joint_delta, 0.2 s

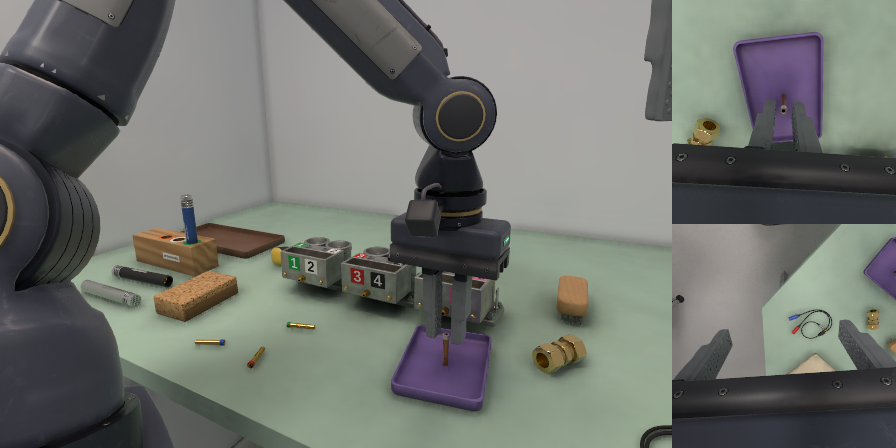R joints -38 26 -7 79 -14 86 34, 439 -45 288, 0 0 -100, 0 100 0, 110. L joints -2 30 -3 108 -27 45 59, 437 227 50, 0 0 -100, -65 76 0, 16. Torso joints 466. Camera 212 -166 294, 25 93 -27, 96 -27 -4

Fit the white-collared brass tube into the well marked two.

L500500500500500500500484
